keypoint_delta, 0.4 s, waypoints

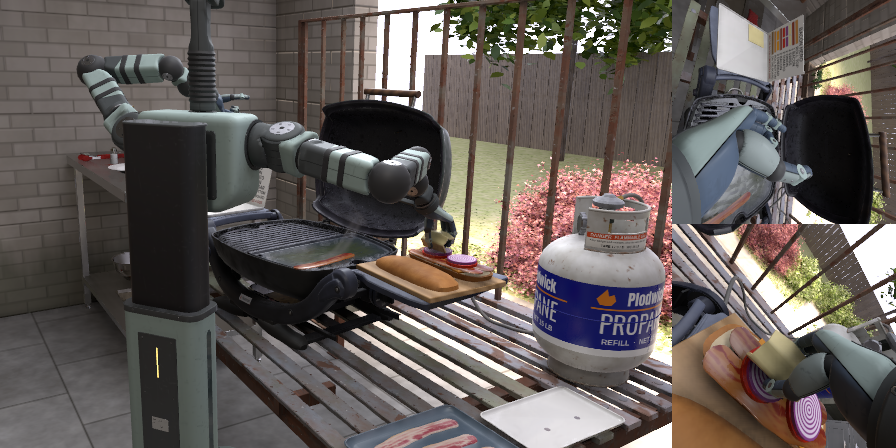R 280 442 1631, 1 100 1, 84 -1 55, 29, tips 13 18 104, 17 60 105, 3 60 105, -10 61 102. L -281 113 1984, 93 -1 37, 23 -77 -60, 39, tips 12 -4 104, 13 -74 105, 6 -37 62, -8 -34 55. Base. Camera 772, 1 24 97, 100 -2 0

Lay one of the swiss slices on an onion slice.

R497500497507499505492500495t500507499i500496499m500498499r500495500 Lt500500500i500500500m500500499r500500500
